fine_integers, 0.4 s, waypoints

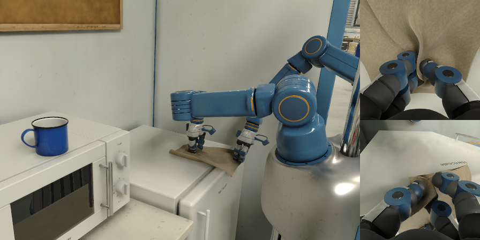R 419 105 871, -12 31 -94, -67 67 31, 0, tips 0 -2 115, 15 26 116, -18 12 121. L 522 276 880, -1 -1 -100, -71 71 0, 0, tips 0 10 118, 15 -12 121, -16 -11 121. Camera -715 722 1426, 91 -27 -31, -27 -96 5
41924,10524,87138,-11500,28681,5338,0,0,-218,11455,1520,2557,11579,-1780,1178,12109,52189,27601,87955,11950,-28882,45,0,0,1037,11772,1488,-1218,12132,-1579,-1071,12073

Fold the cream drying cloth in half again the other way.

41945,10547,87121,-11499,28683,5337,0,0,259,11124,1520,2480,11552,-1507,308,11714,52183,27603,89628,11947,-28886,41,0,0,-506,10777,1495,224,11414,-1472,195,11403
